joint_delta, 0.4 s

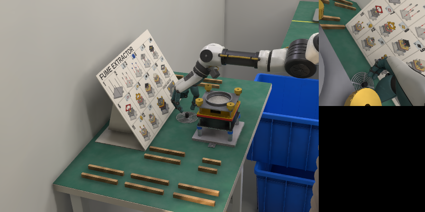R joints 27 30 60 46 -58 -34, 542 -454 44, 0 1 -100, 97 24 0, 27, tips 15 26 125, 23 68 125, 6 68 125, -10 40 66, -21 39 60. Torso joints 438. Base. Camera 420 980 893, 13 -85 -50, -99 -12 -6

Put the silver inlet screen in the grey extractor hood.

R505494478500513485501t500500500i500500500m500500500r500499500l500500500 B500500500
